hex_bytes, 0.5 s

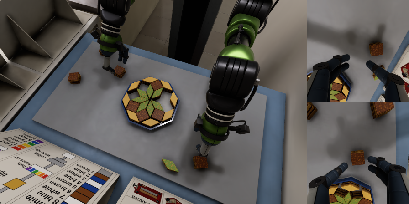R -144 513 418, 0 100 0, 49 0 87, 47, tips 0 -33 146, 12 32 147, -12 31 147. L 143 490 119, 0 100 0, -19 0 -98, 39, tips 0 29 146, 12 -27 147, -12 -28 147. Base. Camera 587, 0 90 44, 100 0 0

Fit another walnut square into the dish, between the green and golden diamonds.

7F480087B7EA7F67F59FE800800800800800800800800800800800800800800800B06800800800800800800800800800800800800
